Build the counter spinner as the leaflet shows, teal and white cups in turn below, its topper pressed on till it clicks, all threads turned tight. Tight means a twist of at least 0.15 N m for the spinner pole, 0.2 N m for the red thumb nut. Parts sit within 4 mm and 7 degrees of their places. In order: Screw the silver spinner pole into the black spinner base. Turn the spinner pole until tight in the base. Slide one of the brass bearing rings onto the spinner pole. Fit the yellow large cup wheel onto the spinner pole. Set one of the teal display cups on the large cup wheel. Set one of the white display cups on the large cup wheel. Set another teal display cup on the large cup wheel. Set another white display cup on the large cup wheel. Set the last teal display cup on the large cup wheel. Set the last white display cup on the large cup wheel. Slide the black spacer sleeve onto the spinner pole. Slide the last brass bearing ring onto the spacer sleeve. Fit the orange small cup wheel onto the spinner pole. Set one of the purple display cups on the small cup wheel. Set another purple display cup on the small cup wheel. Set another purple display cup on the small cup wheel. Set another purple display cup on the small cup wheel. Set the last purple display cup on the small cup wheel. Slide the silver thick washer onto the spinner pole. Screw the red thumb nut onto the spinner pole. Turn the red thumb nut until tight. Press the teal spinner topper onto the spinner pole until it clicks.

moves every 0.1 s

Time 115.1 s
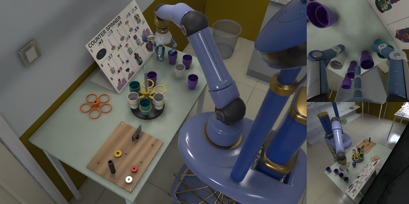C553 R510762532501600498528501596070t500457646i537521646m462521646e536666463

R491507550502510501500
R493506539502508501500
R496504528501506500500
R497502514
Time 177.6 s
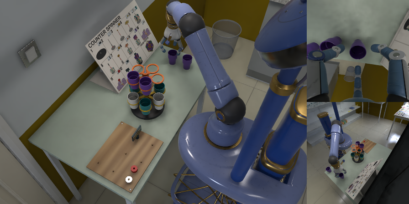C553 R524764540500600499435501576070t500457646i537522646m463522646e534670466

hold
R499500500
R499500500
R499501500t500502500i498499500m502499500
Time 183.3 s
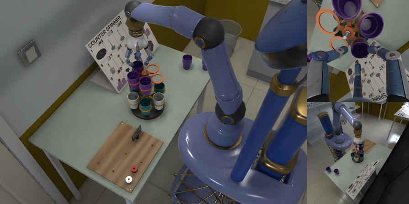C553 R484723480500600500409500541057t500464646i531518647m468518647e542645425

R528490527500496500500t500492500i507504500
R537499534500495500500t500495500i505503500
R540510537500495500500
R540519536500495499500
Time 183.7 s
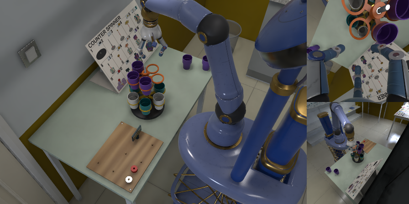C553 R499724493499600499406500535070t500457646i537521647m463522646e545644428

R539527535501494499500
R537531533501494500500t500499500
R536533531501494500500
R535534531501494499500
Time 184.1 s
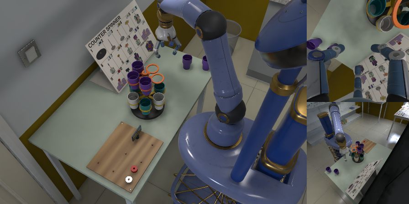C553 R514737507500600499404500526071t500457646i537522647m463522646e545646436

R535535531500494499500
R535534532501494500500
R535534532501494500500
R535534531501494500500e497517529
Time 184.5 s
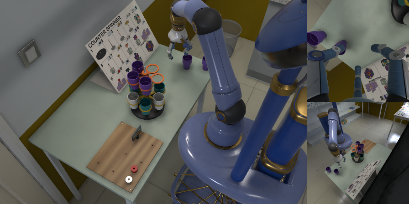C553 R529751520500600499402500518071t500456646i537522647m463522646e544651447

R534534530501494500500
R532532528501494500500
R526524522501495500500
R518517515501497500500
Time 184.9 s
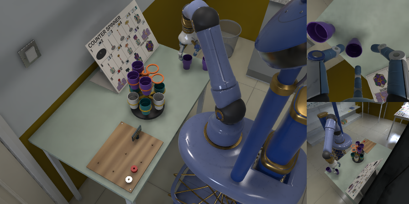C553 R541763530500600499400500510071t500456646i537522647m463522646e545659460

R509509508
hold
hold
hold
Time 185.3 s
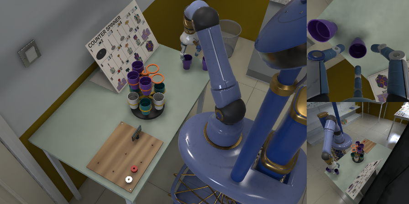C553 R543765531500600500400500509071t500456646i537522647m463522646e545660462

R499507500t500505500i496498500m504497500
R499514500
R500518500i496498500
R500516500t500505500i496497500m504498500
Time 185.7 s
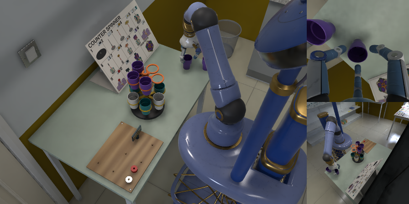C553 R543771531500600500400500509062t500461646i534520647m466519647e545662464

R500509500i496497500m504498500
R500503500t500504500i496497500m504498500
Rt500504500i496498500m504498500
Rt500504500i496498500m504498500
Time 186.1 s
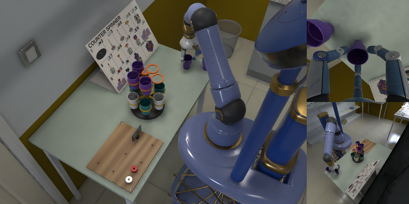C553 R543772532500600500400500509051t500466646i529517647m471517646e544663465

Rt500504500i496498500m504498500
Rt500504500i496498500m504498500
Rt500501500i498499500m502499500
Rt500504499i494496498m506496498
R500498500t500507497i489494496m510494496
R499490498t500509497i488493495m511493495
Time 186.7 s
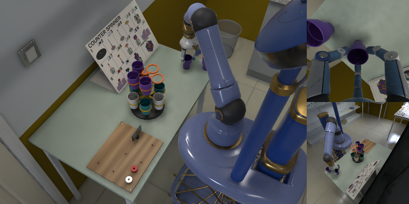C553 R543772532500600500400500509046t500469646i527515647m473515646e544663464

R497479495500499500500i489494496m511494496
R492469485500497500500
R487463475500496500500
R483460467499495500500
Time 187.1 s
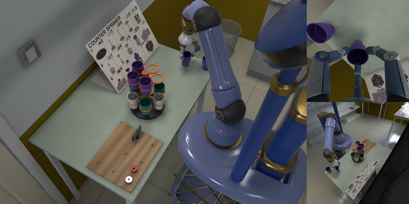C553 R540761526500600501400500506046t500469646i527515646m473515646e546656456

R482459464499494500500
R481459463499494500500
R481459463499494500500
R481459463499494499500
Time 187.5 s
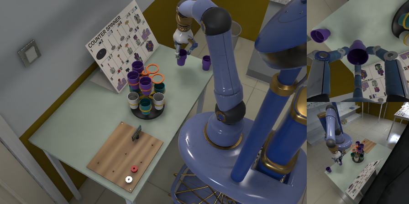C553 R532744511499600501400499498046t500469646i527515646m473515646e551646439

R481460463499494499500
R480460462499494500500
R480460462499494500500
R480462461499494500500
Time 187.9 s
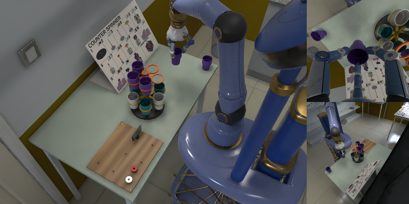C553 R524727496500600501401500489046t500469646i527515646m473515646e559641425

R478465460499493500500
R475471458499493500500
R472478456499493500500
R470489455498493500500
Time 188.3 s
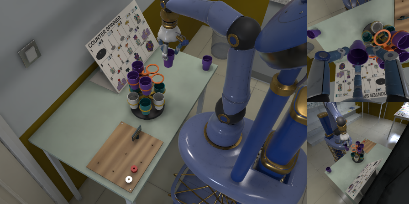C553 R514715478500600501402500479046t500469646i527515646m473515646e566639417

R470499458498494500500
R475504467499495500500
R482505476
R491503487499498500500
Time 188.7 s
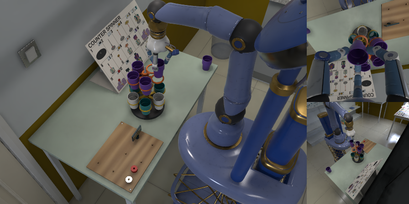C553 R503715464500600500404500473046t500469646i527515646m473515646e567639415

hold
hold
hold
R500510500
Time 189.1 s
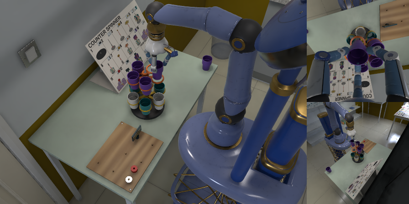C553 R503715463500600500404500472046t500469646i527515646m473515646e566639415

R500521499
R500527499
R500526500
R500522500
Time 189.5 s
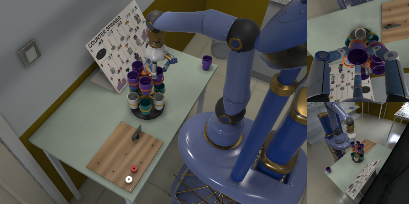C553 R503725463500600499404500472046t500469646i527515646m473515646e564639416

R500515500
R500507500
hold
hold
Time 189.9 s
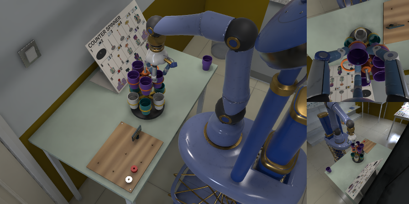C553 R503729463500600499404500472046t500469646i527515646m474515646e563639417

hold
Rt500506498i492496497m507495498
R500498500t500502499i497498499m502498499
R500490500t500499500i501500500m499500500
R502482500t500499500i501501500m499501500
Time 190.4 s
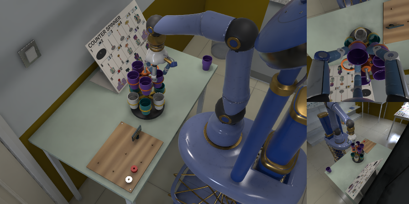C553 R503728463500600499404500472048t500468646i527515646m472515646e564639416

R509482503500499500500t500498500i502501500m499501500
R519486508500497500500t500498500i502501500m498501500
R531496517500496500500t500494500i505503500m495503500
R539506525500496500500t500491500i509505500m492505500
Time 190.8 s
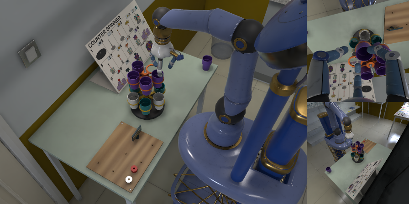C553 R510723466500600500405500469054t500465646i530517646m470517646e569639414

R540515532m492505500
R538521536t500495500
R536525539i502502500
R534526539501501499500
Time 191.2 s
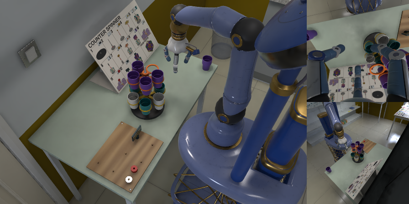C553 R526730480499600499406499466070t500457646i537521646m463521646e568639417

R533527539501502499500
R533527539
R533527539
R533527539501502499500
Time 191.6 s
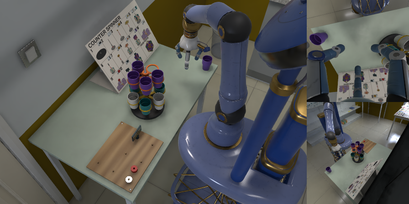C553 R540742496499600499405499468071t500457646i537522646m462522646e560641428

R533527539
R534527539501502500500
R534527539502502500500
R533527538e491519540
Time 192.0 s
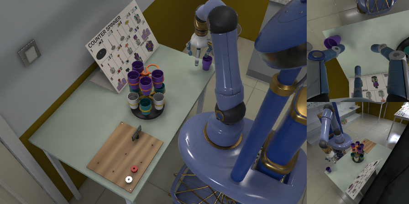C553 R554753512499600499404499471071t500457646i537522646m462522646e554647444

R532527537501501499500
R530526535501502500500
R525520528
R518514519
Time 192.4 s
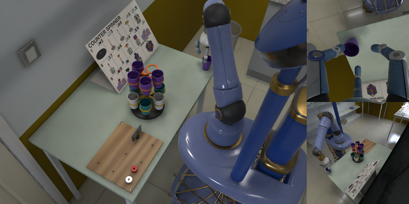C553 R567763526499600499404499473071t500457646i537522646m462522646e554656460

R508508510
hold
hold
hold
